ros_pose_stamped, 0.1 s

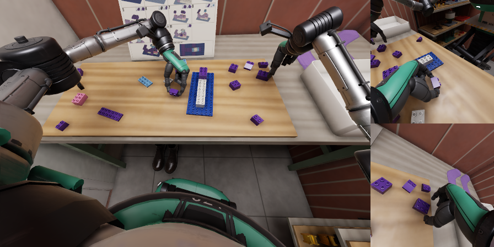R 645 -185 60, 1 0 -100, 98 -22 1, 32, tips 15 14 124, 15 79 125, 6 43 74, -10 40 66, -21 39 60. L 472 165 42, -51 8 -86, 14 99 1, 19, tips 15 -23 124, 15 -69 126, 7 -45 63, -11 -43 56, -22 -42 51. Base. Camera 141 20 420, 46 16 -87, 25 -97 -4
right_pose: {position: {x: 0.6454, y: -0.1849, z: 0.0600}, orientation: {x: 0.780, y: 0.625, z: 0.002, w: 0.004}}
right_gripper: {position: 0.0320}
right_thumb: {thumb_x: 0.0148, thumb_y: 0.0140, thumb_z: 0.1244}
right_index: {index_x: 0.0148, index_y: 0.0788, index_z: 0.1255}
right_middle: {middle_x: 0.0063, middle_y: 0.0433, middle_z: 0.0742}
right_ring: {ring_x: -0.0100, ring_y: 0.0400, ring_z: 0.0664}
right_little: {little_x: -0.0210, little_y: 0.0389, little_z: 0.0598}
left_pose: {position: {x: 0.4722, y: 0.1648, z: 0.0421}, orientation: {x: -0.065, y: -0.961, z: -0.024, w: 0.266}}
left_gripper: {position: 0.0193}
left_thumb: {thumb_x: 0.0151, thumb_y: -0.0228, thumb_z: 0.1243}
left_index: {index_x: 0.0148, index_y: -0.0691, index_z: 0.1258}
left_middle: {middle_x: 0.0066, middle_y: -0.0449, middle_z: 0.0628}
left_ring: {ring_x: -0.0105, ring_y: -0.0426, ring_z: 0.0556}
left_little: {little_x: -0.0219, little_y: -0.0417, little_z: 0.0507}
base: {forward: 0.0000, left: 0.0000, turn_left: 0.000}

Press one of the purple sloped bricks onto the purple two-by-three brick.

right_pose: {position: {x: 0.6453, y: -0.1849, z: 0.0602}, orientation: {x: 0.780, y: 0.625, z: 0.002, w: 0.004}}
right_gripper: {position: 0.0318}
right_thumb: {thumb_x: 0.0148, thumb_y: 0.0149, thumb_z: 0.1244}
right_middle: {middle_x: 0.0063, middle_y: 0.0436, middle_z: 0.0741}
right_ring: {ring_x: -0.0101, ring_y: 0.0402, ring_z: 0.0655}
right_little: {little_x: -0.0206, little_y: 0.0389, little_z: 0.0600}
left_pose: {position: {x: 0.4721, y: 0.1647, z: 0.0423}, orientation: {x: -0.065, y: -0.961, z: -0.024, w: 0.266}}
left_gripper: {position: 0.0308}
left_thumb: {thumb_x: 0.0151, thumb_y: -0.0142, thumb_z: 0.1243}
left_index: {index_x: 0.0148, index_y: -0.0786, index_z: 0.1258}
left_middle: {middle_x: 0.0066, middle_y: -0.0439, middle_z: 0.0678}
left_ring: {ring_x: -0.0105, ring_y: -0.0416, ring_z: 0.0591}
left_little: {little_x: -0.0219, little_y: -0.0407, little_z: 0.0537}
base: {forward: 0.0000, left: 0.0001, turn_left: 0.000}
